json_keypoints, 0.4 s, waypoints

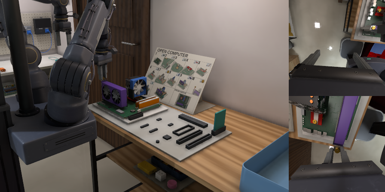R 418 152 920, 0 0 -100, -96 -29 0, 23. L 315 348 1073, 0 0 -100, 0 -100 0, 110. Base. Camera -345 -1014 1315, 63 70 -34, 74 -67 0
{"right": {"points": [417.7, 151.9, 1040.3, 438.0, 158.7, 920.3, 397.3, 146.2, 920.3]}, "left": {"points": [314.9, 348.4, 1192.8, 314.7, 283.3, 1072.8, 314.7, 413.3, 1072.7]}, "base": [0.0, 0.0, 0.000]}

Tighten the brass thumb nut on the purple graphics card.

{"right": {"points": [417.6, 151.7, 1039.5, 433.7, 165.4, 919.5, 400.7, 138.5, 919.5]}, "left": {"points": [314.8, 348.2, 1192.8, 314.7, 283.2, 1072.8, 314.7, 413.2, 1072.8]}, "base": [-0.1, 0.2, 0.000]}
